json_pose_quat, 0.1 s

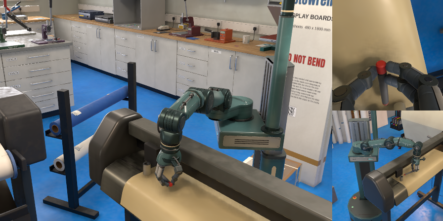R 349 505 44, 6 -9 -99, 90 43 2, 7, tips 0 -19 124, 10 4 119, -10 1 119. Camera 305 1496 662, 5 -94 -35, -100 -6 1
{"arm": {"position": [0.349, 0.505, 0.044], "rotation": [0.048, 0.534, 0.844, -0.021], "gripper": 0.007, "thumb": [0.000, -0.019, 0.124], "index": [0.010, 0.004, 0.119], "middle": [-0.010, 0.001, 0.119]}}

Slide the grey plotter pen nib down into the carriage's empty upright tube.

{"arm": {"position": [0.350, 0.516, 0.063], "rotation": [0.031, 0.473, 0.881, 0.015], "gripper": 0.000, "thumb": [0.000, -0.010, 0.122], "index": [0.010, 0.002, 0.118], "middle": [-0.010, -0.007, 0.114]}}
